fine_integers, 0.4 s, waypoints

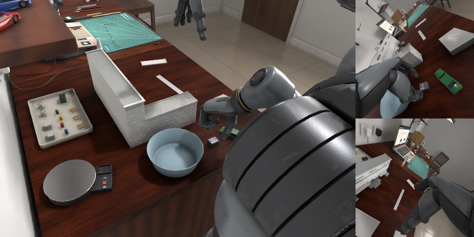R 606 -32 263, 0 0 -100, 100 0 0, 96, tips 17 -13 122, 29 106 124, 6 107 125, -18 107 121. L 399 12 54, -2 13 -99, -96 -28 -1, 22, tips 17 -20 124, 26 -72 125, 6 -44 75, -13 -40 67. Camera 24 370 540, 64 -40 -66, -52 -85 2
60557,-3168,26265,-22212,-22213,1,9600,1682,-1267,12194,2905,10594,12350,560,10698,12462,-1797,10677,12109,39919,1181,5375,-24441,18238,1439,2190,1675,-1975,12387,2584,-7246,12497,560,-4384,7512,-1310,-4017,6659

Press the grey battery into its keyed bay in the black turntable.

60553,-3168,26263,-22213,-22214,6,9600,1682,-1267,12195,2905,10594,12351,560,10697,12462,-1797,10676,12109,39931,1082,4855,-24531,18137,1443,2139,1634,-1983,12331,2587,-7228,12505,560,-4387,7538,-1313,-4021,6713
